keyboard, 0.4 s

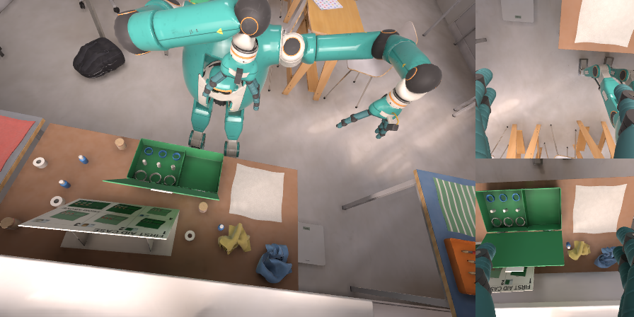R 75 485 428, 0 100 0, 99 0 -11, 126, tips 0 -75 146, 12 74 147, -12 74 147. L 541 556 425, 0 100 0, -99 0 11, 126, tips 0 75 145, 12 -74 147, -12 -74 147. Base. Camera 1028, 17 89 43, 98 -18 0

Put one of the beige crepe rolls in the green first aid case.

B 14 -42 0.1
